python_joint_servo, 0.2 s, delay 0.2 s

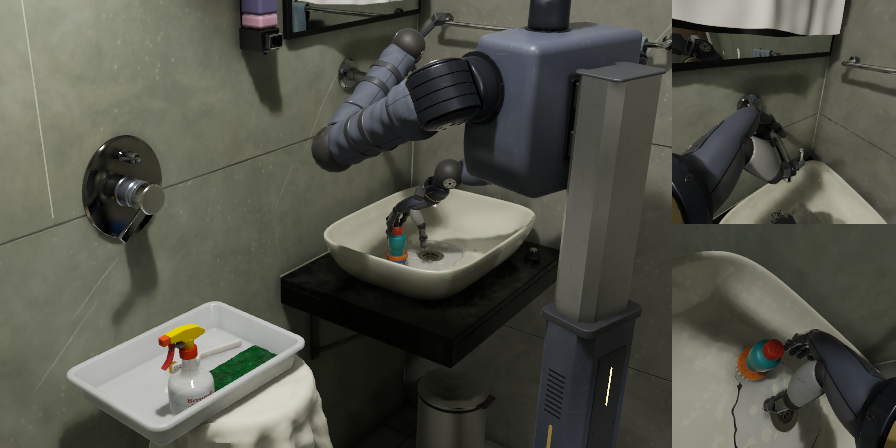R joints 29 29 -58 87 16 -51 41, 538 -114 800, 1 0 -100, 96 28 1, 83, tips 15 -2 125, 21 96 126, 4 96 126, -13 96 122, -27 96 107. L joints 59 6 -53 103 20 -74 80, 573 -142 1209, 21 -64 -74, -97 -2 -25, 26, tips 15 -19 124, 15 -75 125, 7 -44 74, -10 -40 66, -21 -39 60. Torso joints 810. Base. Camera -911 1148 1622, 75 -54 -38, -58 -81 0
right.servo_j([0.499, 0.505, -1.017, 1.524, 0.271, -0.886, 0.709])
right.gripper.move(0.083)
right.move_thumb(0.015, -0.002, 0.125)
right.move_index(0.021, 0.096, 0.126)
right.move_middle(0.004, 0.096, 0.126)
right.move_ring(-0.013, 0.096, 0.122)
right.move_little(-0.027, 0.096, 0.107)
left.servo_j([1.022, 0.097, -0.928, 1.791, 0.357, -1.284, 1.388])
left.gripper.move(0.026)
left.move_thumb(0.015, -0.019, 0.124)
left.move_index(0.015, -0.075, 0.125)
left.move_middle(0.007, -0.044, 0.074)
left.move_ring(-0.010, -0.040, 0.066)
left.move_little(-0.021, -0.039, 0.060)
torso.move(0.810)
base.move(0.000, 0.000, 0.000)

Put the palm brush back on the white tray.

right.servo_j([0.449, 0.753, -0.928, 1.696, 0.325, -0.744, 0.700])
right.move_thumb(0.015, -0.003, 0.124)
right.move_index(0.022, 0.096, 0.126)
right.move_ring(-0.013, 0.097, 0.122)
right.move_little(-0.028, 0.097, 0.106)
left.servo_j([1.020, 0.097, -0.929, 1.790, 0.355, -1.283, 1.388])
left.move_index(0.015, -0.074, 0.125)
left.move_ring(-0.010, -0.040, 0.067)
torso.move(0.811)
